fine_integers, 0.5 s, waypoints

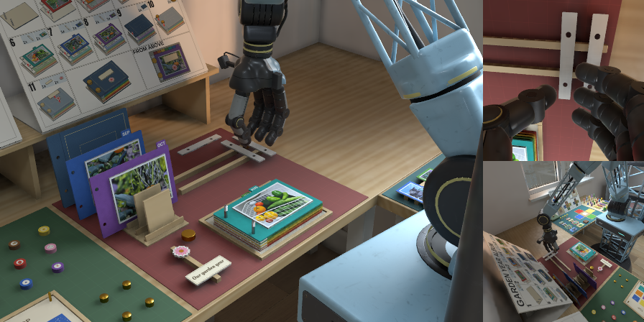R 656 -84 66, -2 8 -100, 12 -99 -8, 19, tips 0 -20 175, 30 21 178, 0 22 178, -30 22 178. Camera -335 735 747, 68 -54 -50, -62 -78 0
65577,-8391,6601,-30552,-1791,191,1882,0,-2015,17542,3034,2136,17788,0,2196,17804,-3034,2226,17792

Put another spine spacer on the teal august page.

66727,-8413,5696,-31371,-1842,-17,1579,0,-2040,17541,3034,1879,17787,0,1895,17804,-3034,1883,17792
